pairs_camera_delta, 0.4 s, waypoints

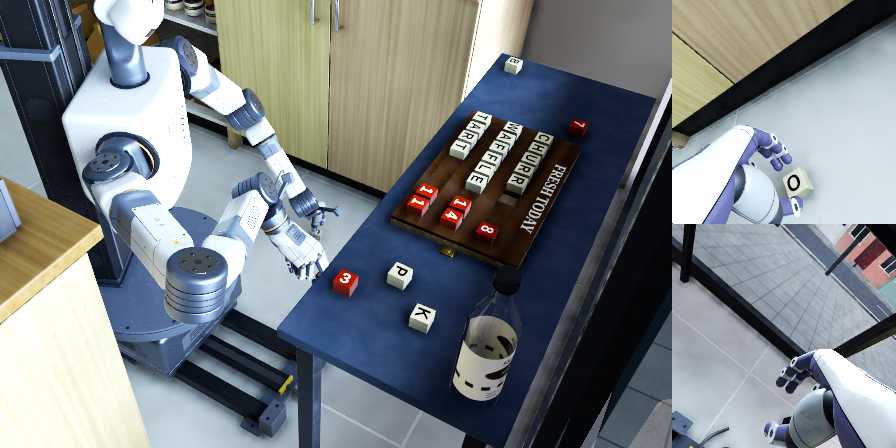R -67 105 1465, -3 72 69, 90 32 -30, 42, tips 15 18 125, 24 75 125, 6 76 125, -10 40 66, -21 39 59. L -62 11 2209, -3 72 69, -23 67 -71, 39, tips 15 -20 125, 23 -74 125, 6 -74 126, -10 -40 66, -21 -39 59. Base. Camera 1588, 3 -72 -69

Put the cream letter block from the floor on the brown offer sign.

R: grip=+1 thumb thumb_x=+0 thumb_y=+0 thumb_z=+0 index index_x=+0 index_y=+0 index_z=+0 middle middle_x=+0 middle_y=+0 middle_z=+0 ring ring_x=+0 ring_y=+0 ring_z=+0 little little_x=+0 little_y=+0 little_z=+0 | L: position x=-1 y=+24 z=+24 grip=-1 thumb thumb_x=+0 thumb_y=+0 thumb_z=+0 index index_x=+0 index_y=+0 index_z=+0 ring ring_x=+0 ring_y=+0 ring_z=+0 little little_x=+0 little_y=+0 little_z=+0 | base forward=+0 left=+0 turn_left=+0.0
